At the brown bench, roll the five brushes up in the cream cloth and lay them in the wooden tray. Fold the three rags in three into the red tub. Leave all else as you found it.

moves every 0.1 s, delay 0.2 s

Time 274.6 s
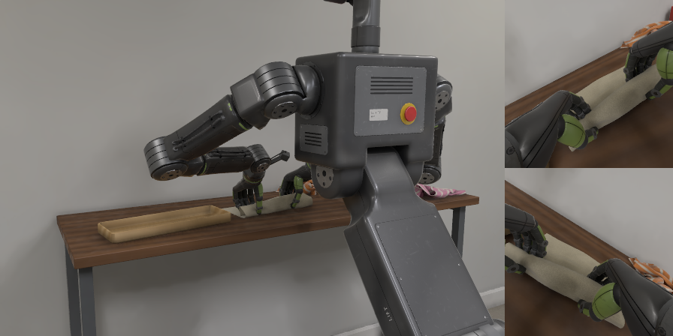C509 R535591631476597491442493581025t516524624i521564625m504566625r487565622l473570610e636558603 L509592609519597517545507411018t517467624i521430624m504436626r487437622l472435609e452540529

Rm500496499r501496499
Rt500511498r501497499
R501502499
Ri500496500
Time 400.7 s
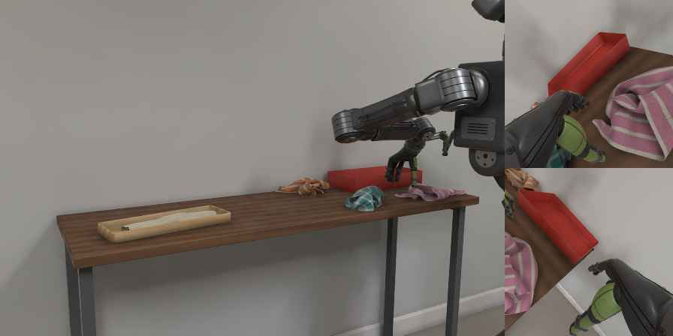C509 R710562707500600500434500575096t515488623i524606624m506606625r490540566l479539560e798520664 L644582665501600500527500404080t515499625i521405625m504403625r488403621l473408608e578528613

L498500500501504500500t500486500i500512500m500512500r500512500l500510500
L499501500500505500500t500488500i500512500m500512500r500512500l500509499
L499501500500506500500t500490500i500512500m500512500r500512500l500505500
L498501500500506500500t500492500i500507500m500512500r500512500l500504500
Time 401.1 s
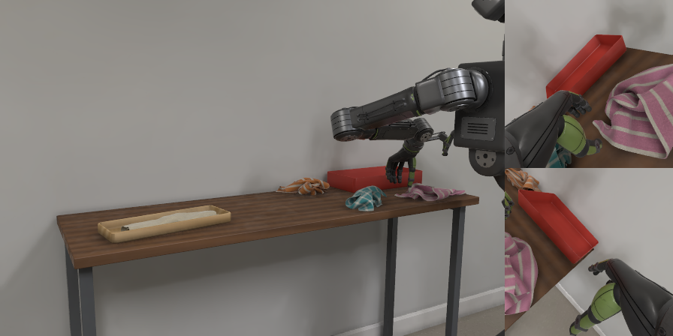C509 R710562707500600500434500575096t515488623i524606624m506606625r490540566l479539560e798520664 L643582666500600500522500402050t515484624i521421625m504417625r488418622l472422609e577526612

L498501501500506500500t500498500i500505500m500505500r500505500l500504500
L498501501500507500500t500497500i500504500m500506500r500505500
L499501501500507500500t500497499m500501499
L499501501500506500500t500499500m500502500r500501500
